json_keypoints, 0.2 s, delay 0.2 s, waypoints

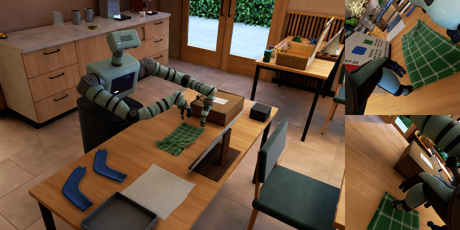R 480 222 55, 0 0 -100, 7 100 0, 34, tips 13 16 104, 18 63 105, 3 63 105. L 608 239 54, 0 0 -100, -41 91 0, 34, tips 13 -16 104, 18 -63 105, 4 -62 106. Base. Camera 1395 -1038 968, -55 67 -50, 77 64 2
{"right": {"points": [479.9, 222.4, 175.5, 478.2, 194.9, 55.6, 482.2, 249.1, 55.4], "thumb": [12.9, 15.8, 104.3], "index": [17.7, 62.8, 105.4], "middle": [3.3, 62.8, 105.4]}, "left": {"points": [607.5, 238.7, 174.1, 596.8, 263.2, 54.1, 618.6, 214.2, 54.2], "thumb": [12.8, -16.3, 104.3], "index": [17.6, -62.7, 105.5], "middle": [3.7, -62.4, 105.6]}, "base": [0.0, 0.0, 0.000]}

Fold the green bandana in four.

{"right": {"points": [477.6, 222.7, 174.0, 475.7, 195.4, 54.1, 479.7, 249.1, 53.9], "thumb": [13.1, 16.3, 105.0], "index": [17.7, 62.6, 105.4], "middle": [3.4, 63.3, 105.4]}, "left": {"points": [607.1, 239.5, 174.3, 595.6, 263.3, 54.3, 617.2, 214.4, 54.4], "thumb": [13.2, -16.3, 104.2], "index": [17.6, -62.3, 105.4]}, "base": [0.3, -0.5, 0.000]}
